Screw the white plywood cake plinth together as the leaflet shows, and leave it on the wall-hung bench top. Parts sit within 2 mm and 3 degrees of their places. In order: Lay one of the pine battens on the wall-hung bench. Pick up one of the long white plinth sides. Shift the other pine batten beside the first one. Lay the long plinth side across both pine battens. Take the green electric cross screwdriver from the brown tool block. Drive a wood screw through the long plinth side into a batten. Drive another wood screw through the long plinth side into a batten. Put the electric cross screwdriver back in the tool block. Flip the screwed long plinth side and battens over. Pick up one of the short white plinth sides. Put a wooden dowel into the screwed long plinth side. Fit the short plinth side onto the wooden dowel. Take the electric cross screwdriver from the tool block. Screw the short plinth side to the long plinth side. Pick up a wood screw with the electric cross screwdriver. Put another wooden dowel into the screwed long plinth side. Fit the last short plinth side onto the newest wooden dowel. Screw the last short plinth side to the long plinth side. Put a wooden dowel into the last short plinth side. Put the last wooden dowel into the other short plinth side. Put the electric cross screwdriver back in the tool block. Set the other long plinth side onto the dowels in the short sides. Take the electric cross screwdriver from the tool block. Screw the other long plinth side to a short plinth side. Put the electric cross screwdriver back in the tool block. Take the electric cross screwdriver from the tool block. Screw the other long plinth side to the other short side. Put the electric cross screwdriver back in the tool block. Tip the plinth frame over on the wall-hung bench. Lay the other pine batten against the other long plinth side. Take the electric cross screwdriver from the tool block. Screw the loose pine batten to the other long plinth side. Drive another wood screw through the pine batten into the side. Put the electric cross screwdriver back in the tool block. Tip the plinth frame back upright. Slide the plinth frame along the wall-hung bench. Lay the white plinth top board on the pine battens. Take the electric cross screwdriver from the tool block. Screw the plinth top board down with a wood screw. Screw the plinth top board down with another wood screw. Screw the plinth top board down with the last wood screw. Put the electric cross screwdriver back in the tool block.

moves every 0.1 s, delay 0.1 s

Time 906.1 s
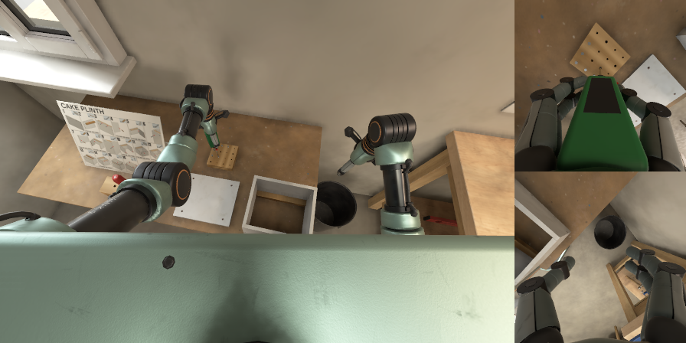C565 R576656330504599515578488561074t500454645i512545646m488545647e580625247 L456682371500600500545500411035t500527645i512475646m488475646e449608293

L499500498500481500500
L499500499500481500500
L499500499500481500500
L499499499500480500500
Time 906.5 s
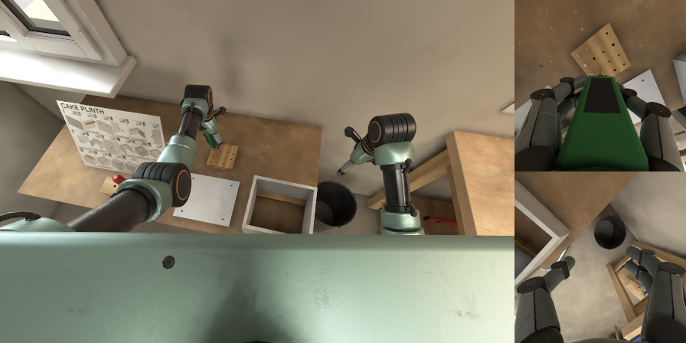C565 R576656330504599514578488561074t500454645i512545646m488545647e580625247 L456682371500600500571500430035t500527645i512475646m488475646e449608293

L499498499500481500500
L499499499500481500500
L499499499500481500500
L499499499500481500500
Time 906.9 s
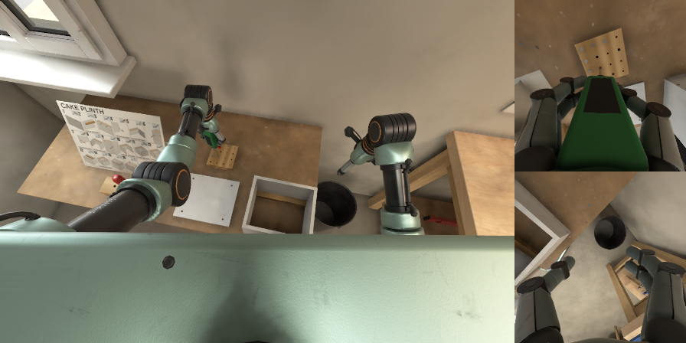C565 R576655330504599515578488561074t500454645i512545646m488545647e580625247 L455682371500600500588500453035t500527645i512475646m488475646e449607293

L499499499500481500500
L499500499500481500500
L499500498500481500500
L499500498500481500500
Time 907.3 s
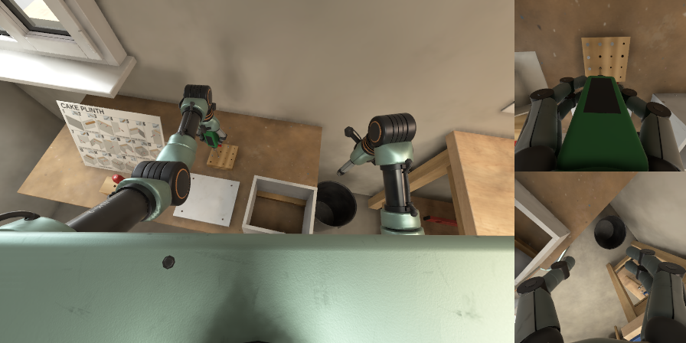C565 R576656330504599514578488561074t500454645i512545646m488545647e580625247 L455682372500600500597500477035t500527645i512475646m488475646e448607294

L499499498500481500500
L499499498500481500500
L499500498500481500500
L499500499500485500500
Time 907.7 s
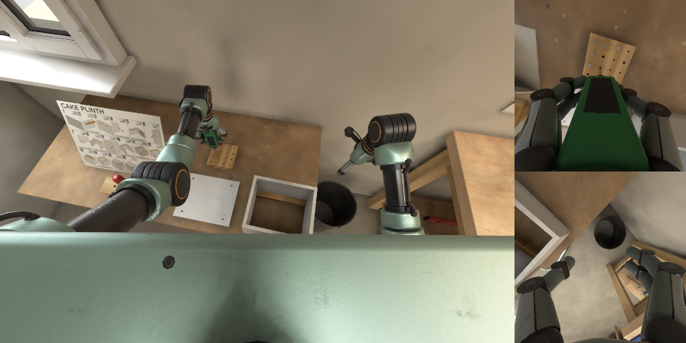C565 R576656330504599514578488561074t500454645i512545646m488545647e580625247 L455682371500600500600500509035t500527645i512475646m488475646e448608293

hold
hold
hold
hold
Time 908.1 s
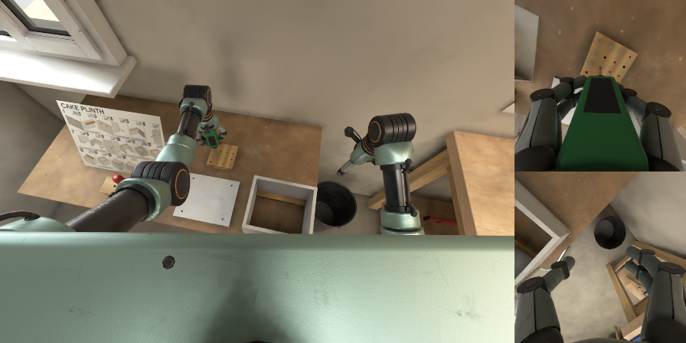C565 R576656331504599515578488561074t500454645i512545646m488545647e580625247 L455682371500600500598500519035t500527645i512475646m488475646e448607294

hold
hold
hold
hold
